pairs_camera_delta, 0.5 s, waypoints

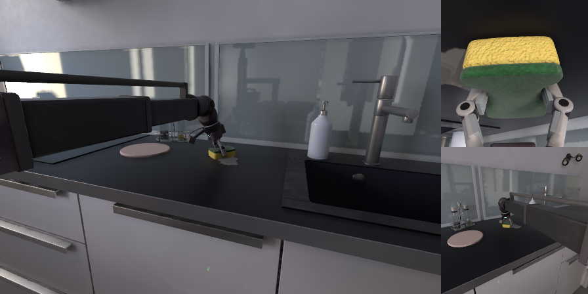R 2 20 852, 32 87 39, -43 -23 87, 47. Camera 1174, 2 -97 -26

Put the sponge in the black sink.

position x=+22 y=+16 z=-59 rotation rx=+0.3 ry=+0.1 rz=-0.1 grip=-3
